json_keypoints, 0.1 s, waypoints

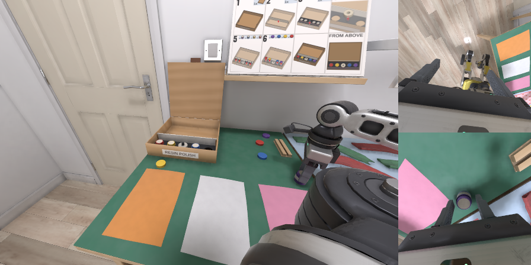R 108 -524 36, 0 0 -100, 21 -98 0, 51. L 329 233 379, 0 0 -100, 0 -100 0, 110. Base. Head -42 30. Camera 107 -61 371, 64 -58 -50, -67 -74 0
{"right": {"points": [108.2, -524.8, 155.9, 101.0, -489.9, 35.9, 115.9, -559.0, 35.8]}, "left": {"points": [329.0, 233.5, 498.7, 329.1, 168.5, 378.7, 328.9, 298.5, 378.6]}, "base": [0.0, 0.0, 0.000], "head": [-0.733, 0.523]}

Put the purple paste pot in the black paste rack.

{"right": {"points": [107.7, -524.2, 151.7, 100.3, -490.2, 31.5, 115.1, -559.4, 31.9]}, "left": {"points": [328.9, 233.5, 498.5, 329.1, 168.5, 378.6, 328.9, 298.5, 378.5]}, "base": [0.1, 0.0, 0.000], "head": [-0.727, 0.521]}
